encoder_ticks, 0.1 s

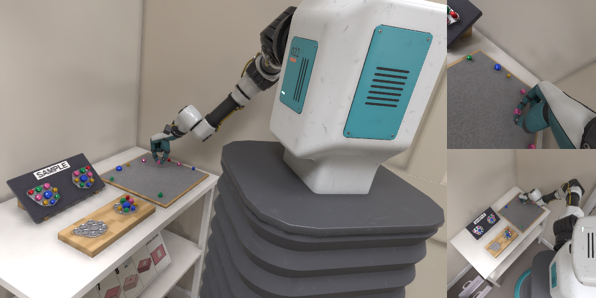R joints -48 65 77 2 -13 95, 215 -661 47, 0 0 -100, 76 -65 0, 4, tips 15 32 124, 16 58 126, 6 45 64, -10 42 57, -22 41 52. Torso joints 454. Base. Camera 316 467 591, -27 -88 -38, -96 23 15
1499,2790,2920,2075,1903,3123,4,15,32,124,16,58,126,6,45,64,-10,42,57,-22,41,52,454,0,0,2048

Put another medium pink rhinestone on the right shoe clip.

1527,2784,2951,2215,1948,2851,0,16,44,121,18,47,122,6,45,63,-10,42,56,-21,41,51,454,0,0,2048
